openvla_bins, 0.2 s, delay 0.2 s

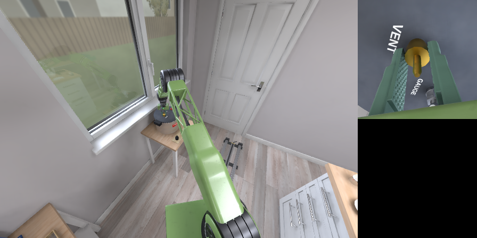R -159 -40 1288, 0 76 65, -100 5 -6, 27. Base. Head -8 41. Camera 1048, 0 -75 -66

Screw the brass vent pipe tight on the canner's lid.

128 128 128 128 135 134 0 128 128 128 128 128
